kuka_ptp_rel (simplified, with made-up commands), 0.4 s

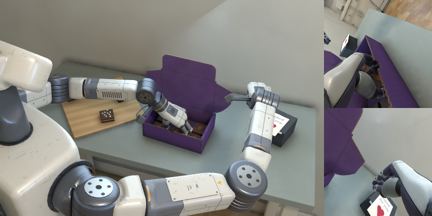R joints 76 37 -73 61 89 -36 -16, 785 -216 985, 30 17 -94, 80 49 34, 0, tips 15 42 124, 21 53 126, 4 52 125, -13 51 121, -28 53 109. L joints 64 21 -75 80 66 -50 -25, 620 -16 845, 25 7 -97, -26 97 0, 49, tips 15 -14 124, 24 -77 125, 6 -77 125, -10 -41 62, -21 -39 57. Torso joints 686. Camera -180 -611 1835, 58 48 -66, 64 -77 -1

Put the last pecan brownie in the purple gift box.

R: PTP_REL {A1 0.01, A2 0.04, A3 -0.01, A4 0.08, A5 -0.04, A6 0.01, A7 0.07}
L: PTP_REL {A1 0.00, A2 0.03, A3 0.00, A4 0.06, A5 -0.02, A6 -0.01, A7 0.04}
L: GRIP(55.9)
L: SET_thumb({thumb_x -0.1, thumb_y 2.6, thumb_z 0.0})
L: SET_index({index_x 0.0, index_y -2.9, index_z 0.0})
L: SET_middle({middle_x -0.1, middle_y -4.3, middle_z -0.1})
